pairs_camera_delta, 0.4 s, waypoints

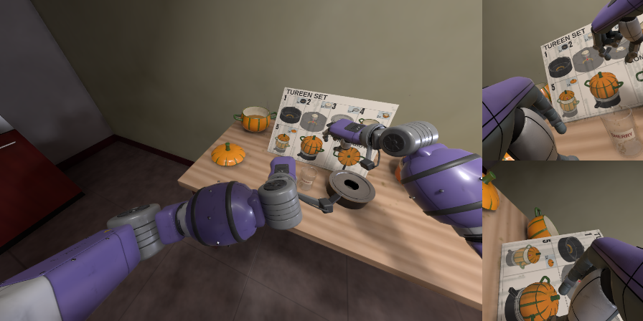R 317 -59 565, 16 29 94, -57 -75 33, 16, tips 15 25 124, 16 69 125, 6 43 75, -10 40 66. L 145 55 496, 28 39 88, -7 92 -39, 18, tips 16 -24 125, 15 -70 126, 6 -43 74, -10 -40 66. Base. Head 5 43. Camera 507, 0 -74 -68

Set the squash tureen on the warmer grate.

R: position x=+0 y=+0 z=+0 grip=+1 thumb thumb_x=+0 thumb_y=-1 thumb_z=+0 index index_x=+0 index_y=+0 index_z=+0 middle middle_x=+0 middle_y=+0 middle_z=+0 ring ring_x=+0 ring_y=-1 ring_z=+0 | L: position x=+0 y=+0 z=+0 grip=-1 thumb thumb_x=+0 thumb_y=+1 thumb_z=+0 index index_x=+0 index_y=+0 index_z=+0 middle middle_x=+0 middle_y=+0 middle_z=+0 ring ring_x=+0 ring_y=+0 ring_z=+0 | base forward=+20 left=+66 turn_left=-3.0
